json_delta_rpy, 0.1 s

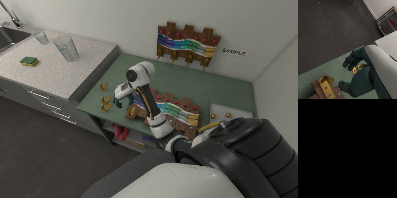R 432 -130 129, 2 2 -100, 33 94 2, 31, tips 15 24 124, 24 70 126, 6 70 126, -10 40 62, -22 40 55. Base. Head -31 54. Camera 53 -42 685, 50 -31 -81, -52 -85 0

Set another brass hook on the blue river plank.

{"arm": {"position": {"x": 21.3, "y": 10.6, "z": -4.1}, "rotation": {"roll": -0.1, "pitch": 0.1, "yaw": 0.6}, "grip": 0.33}}
